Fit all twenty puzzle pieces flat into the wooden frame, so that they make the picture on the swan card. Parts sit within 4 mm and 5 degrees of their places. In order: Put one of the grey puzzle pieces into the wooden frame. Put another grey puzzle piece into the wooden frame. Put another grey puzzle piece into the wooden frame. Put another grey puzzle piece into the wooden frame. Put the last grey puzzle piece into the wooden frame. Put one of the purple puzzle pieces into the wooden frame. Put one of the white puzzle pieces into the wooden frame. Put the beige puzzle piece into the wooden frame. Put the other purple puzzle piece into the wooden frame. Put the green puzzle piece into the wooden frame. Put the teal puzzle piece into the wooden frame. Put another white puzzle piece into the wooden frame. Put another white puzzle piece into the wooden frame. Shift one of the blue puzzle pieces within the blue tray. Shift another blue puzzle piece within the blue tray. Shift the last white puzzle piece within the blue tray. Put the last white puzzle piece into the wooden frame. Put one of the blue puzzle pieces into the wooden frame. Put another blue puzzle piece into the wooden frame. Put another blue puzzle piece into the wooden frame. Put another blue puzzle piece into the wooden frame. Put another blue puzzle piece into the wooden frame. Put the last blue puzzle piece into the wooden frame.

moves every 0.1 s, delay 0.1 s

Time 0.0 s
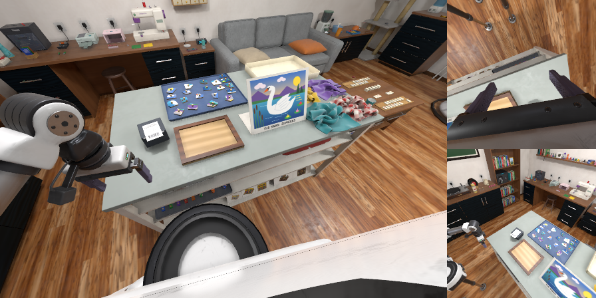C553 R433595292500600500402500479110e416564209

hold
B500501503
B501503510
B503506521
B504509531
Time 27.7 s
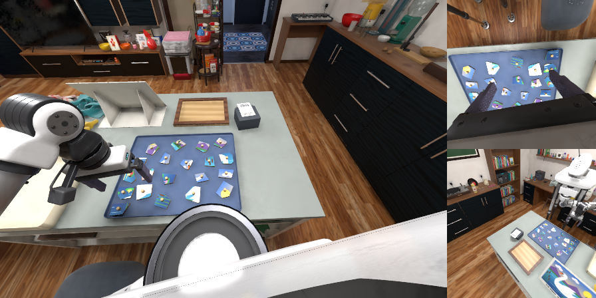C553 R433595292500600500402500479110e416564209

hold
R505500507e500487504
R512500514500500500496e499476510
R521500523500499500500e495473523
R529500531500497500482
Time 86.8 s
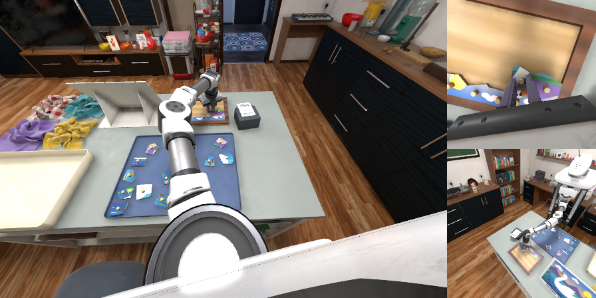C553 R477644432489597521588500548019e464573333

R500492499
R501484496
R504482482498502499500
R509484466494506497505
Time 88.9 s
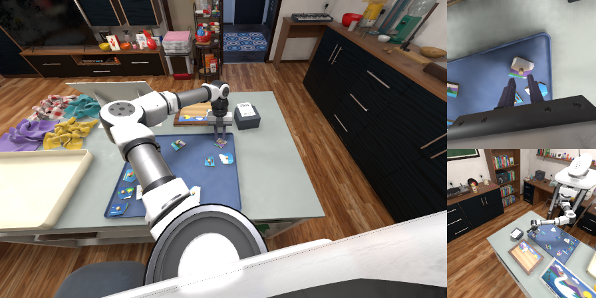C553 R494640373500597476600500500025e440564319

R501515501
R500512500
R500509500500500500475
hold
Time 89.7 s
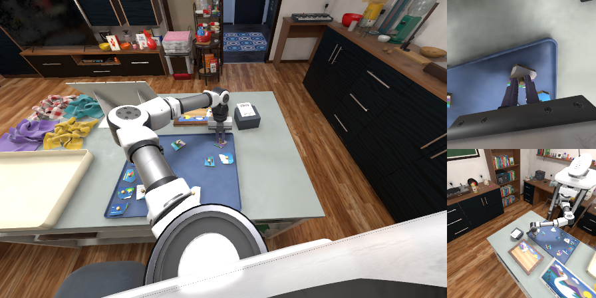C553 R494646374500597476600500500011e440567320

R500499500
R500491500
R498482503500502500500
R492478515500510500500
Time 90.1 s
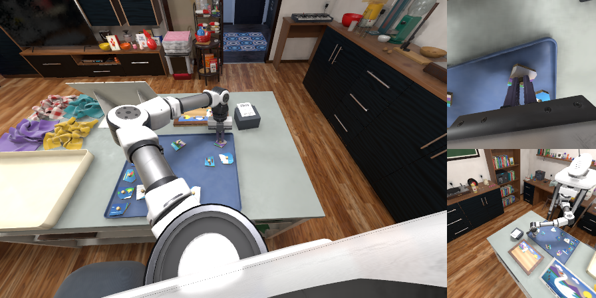C553 R494644374500597476600500500010e440565320

R487479526500520500500
R486486530500530500500
R486494529500536500500
R487498527500539500500
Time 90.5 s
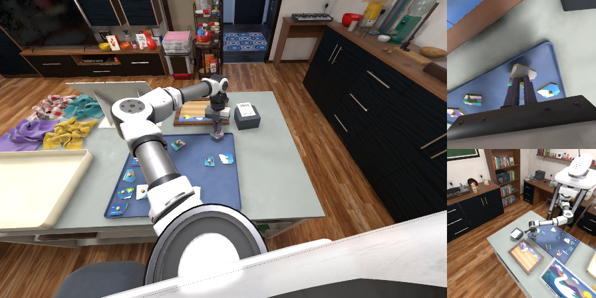C553 R489636385492597477594499465010e447564324

R487500526501540500500
R487500526501540500500
R486500526501539500500
R487500527501539500500
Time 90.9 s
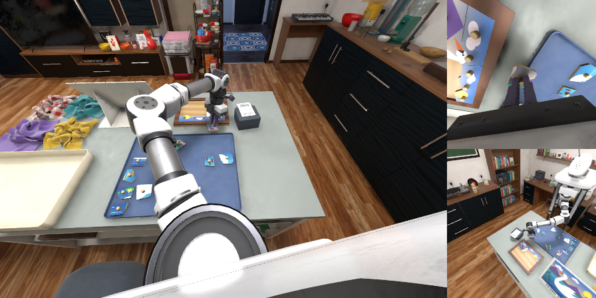C553 R483636396481597486558499419010e451564327

R487500527500539501500
R487500526500540501500
R487500526500540500500
R487500526501539499500
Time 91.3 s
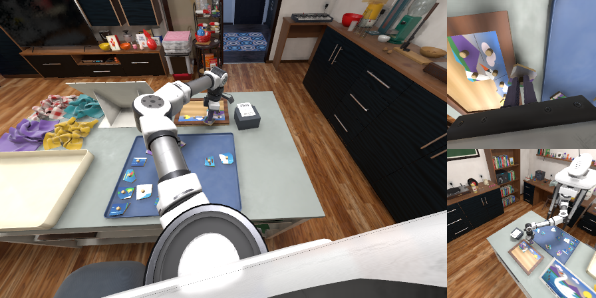C553 R478636406476597497510499400010e453564328

R488501526501539500500
R487501527500540500500
R487501528500539500500
R485503531501534500500
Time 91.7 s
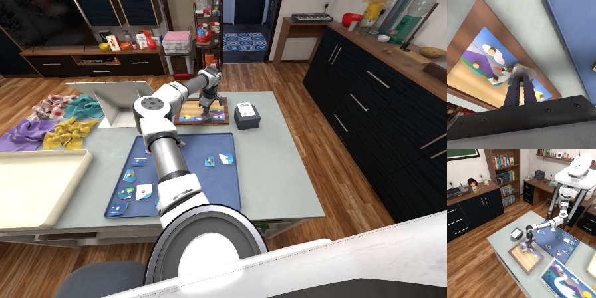C553 R471636419480597512446499416010e453567328

R484506531501528500500
R488511523500517500500
R494513513
R498508505
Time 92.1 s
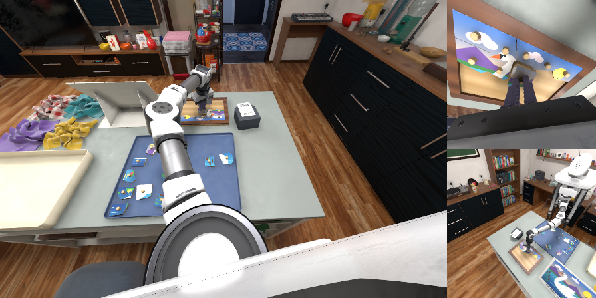C553 R465640430486597518421500439010e459573332

hold
hold
hold
hold
R502501500
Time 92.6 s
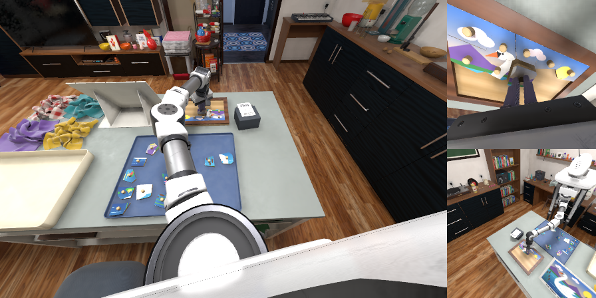C553 R465641431486597518421500439010e459573332

R503501499
R502502499
R501503499
R500504500
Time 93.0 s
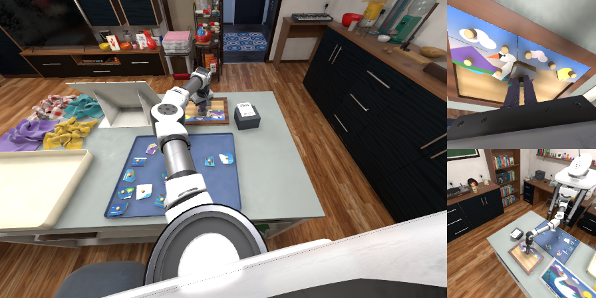C553 R466642431486597518421500439010e459574332

R500503500
R501503498
R501503496
R501503497
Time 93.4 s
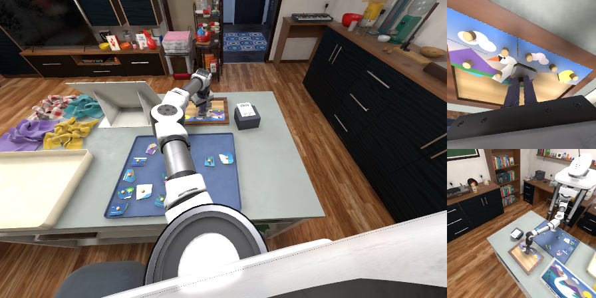C553 R466643430486597518421500439010e459574332

R500503499
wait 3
R499500500500500500514
R499500500500500500509
hold
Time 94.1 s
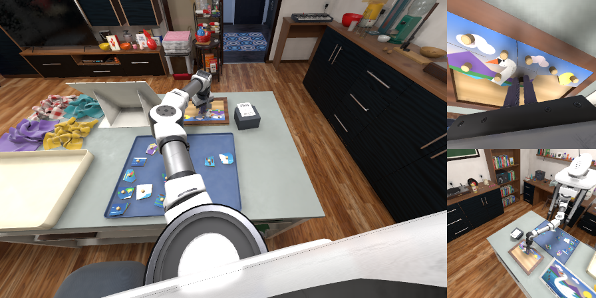C553 R466644430486597518421500439010e458575331

hold
hold
hold
R500499500
R500492499
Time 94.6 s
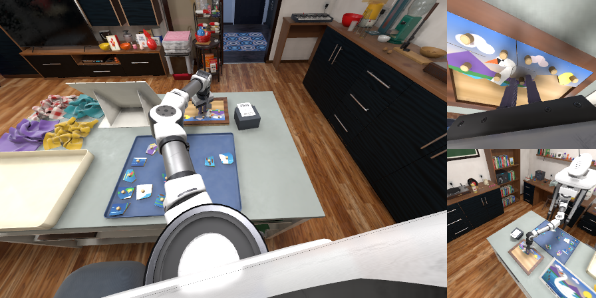C553 R466644430486597518421500439019e458574331

R497484496
R487482485499497499500
R476484473497494498505
R466490463495489495500
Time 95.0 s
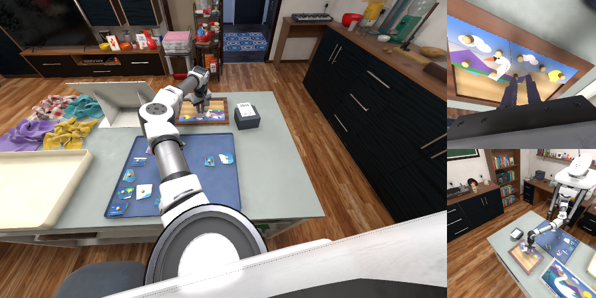C553 R462638425486597517423500436019e454571329

R462496458493484493500
R460499455492482492500
R460500454492481491500
R459500454493481490500
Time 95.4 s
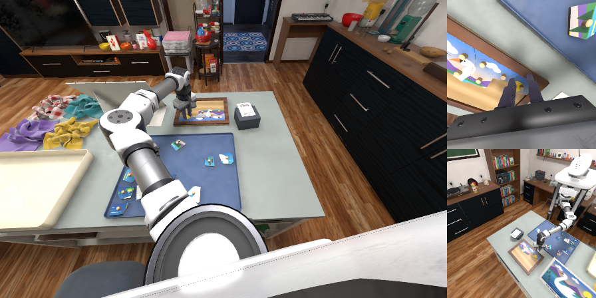C553 R444636404495600504443500418024e433567314

R460500455494482490500
R460501455494482489500
R460501455495481489500
R460501455496481490500
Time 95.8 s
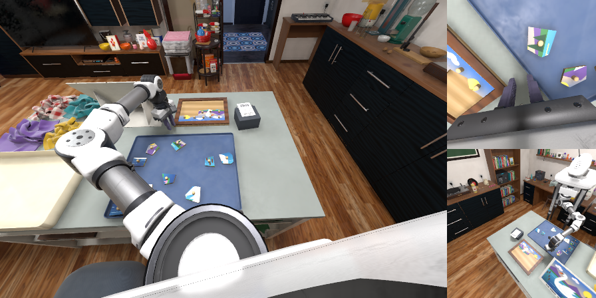C553 R428636387508600497464500407024e422568301

R462500456497483490500
R466501462498487492500
R472503469498491494500
R481505478
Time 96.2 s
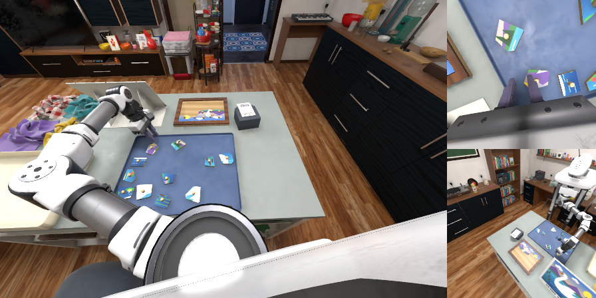C553 R412637367523597497488500401024e411571281

R488506486
R494504494
hold
hold
